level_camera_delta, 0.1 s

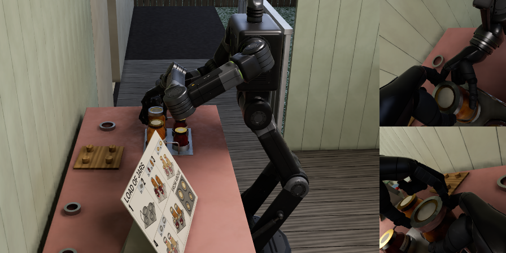R -142 950 1993, 38 41 -83, -91 0 -42, 72, tips 15 4 125, 24 91 126, 6 92 125, -10 40 63, -21 40 56. L -139 900 1984, 0 100 0, 92 0 -40, 65, tips 15 -7 125, 24 -88 126, 6 -87 125, -10 -40 63, -21 -40 57. Base. Camera 1026, 0 44 90, 100 -1 0

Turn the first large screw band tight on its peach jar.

R500500499500500500485t502543492i498477498m500477496r500500499l500500498 L499500501500502501485t503455489i498522498m501523495r500500497l500500498 B500500500
